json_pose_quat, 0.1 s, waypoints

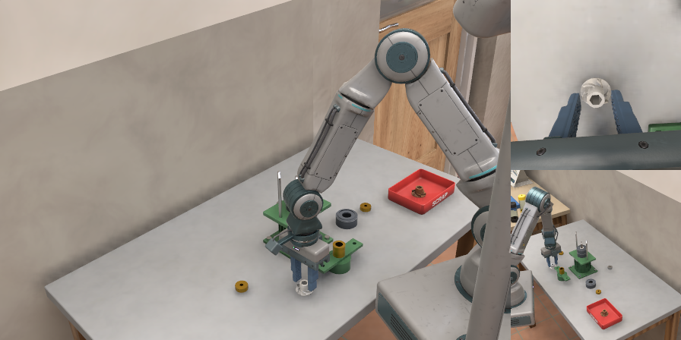R 289 332 813, 0 0 -100, 91 41 0, 36. Camera -646 733 1719, 82 -26 -51, -34 -94 -6
{"arm": {"position": [0.289, 0.332, 0.813], "rotation": [0.000, -0.543, -0.839, 0.001], "gripper": 0.036}}

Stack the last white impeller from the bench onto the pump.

{"arm": {"position": [0.289, 0.332, 0.810]}}
